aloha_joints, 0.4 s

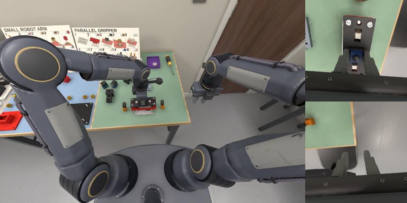R joints 14 1 18 120 -23 62 15, 337 -249 172, 0 0 -100, 0 -100 0, 32. L joints -25 37 7 104 -27 54 -40, 406 22 99, 0 0 -100, -100 -1 0, 29. Torso joints 431. Base. Head -4 58. Camera 41 -6 670, 53 -4 -85, -7 -100 0
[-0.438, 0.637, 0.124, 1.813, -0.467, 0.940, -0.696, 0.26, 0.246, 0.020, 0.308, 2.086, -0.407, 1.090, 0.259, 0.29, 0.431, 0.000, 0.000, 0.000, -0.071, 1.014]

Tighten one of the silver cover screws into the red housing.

[-0.435, 0.657, 0.117, 1.819, -0.477, 0.914, -0.689, 0.00, 0.246, 0.020, 0.308, 2.086, -0.407, 1.090, 0.259, 0.29, 0.431, 0.000, 0.000, 0.000, -0.072, 1.013]
